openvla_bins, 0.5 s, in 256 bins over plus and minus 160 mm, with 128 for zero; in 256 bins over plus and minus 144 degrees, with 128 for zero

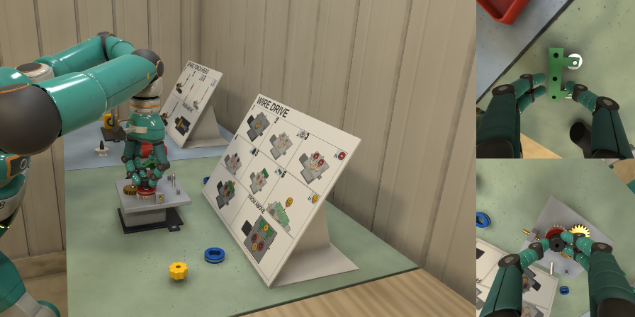R -196 43 850, -5 94 33, -86 -21 46, 16, tips 0 -17 145, 12 16 146, -12 17 146. L -277 -13 1173, -6 94 34, 93 17 -32, 30, tips 0 24 145, 12 -23 146, -12 -23 147. Base. Camera 444, 4 -94 -33

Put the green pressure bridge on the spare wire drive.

127 129 127 125 178 145 1 128 130 126 128 126 127 128 126 127 128 128 128 128 128 128 60 128 128 128 128 128 128 128 128 128 128 128 128
